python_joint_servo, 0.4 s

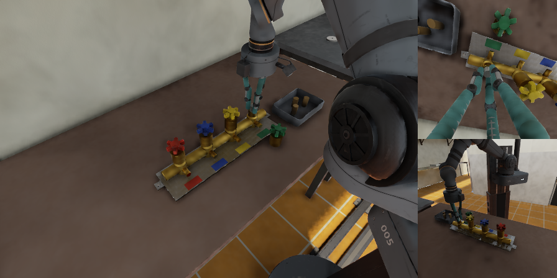R joints 30 47 50 92 -11 43 -101, 295 -480 88, 0 0 -100, -24 97 0, 18. Torso joints 814. Base. Camera 364 92 552, 10 -67 -74, -99 -9 -6
arm.servo_j([0.515, 0.815, 0.879, 1.611, -0.197, 0.751, -1.763])
arm.gripper.move(0.018)
torso.move(0.814)
base.move(0.000, 0.000, 0.000)

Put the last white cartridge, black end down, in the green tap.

arm.gripper.move(0.058)
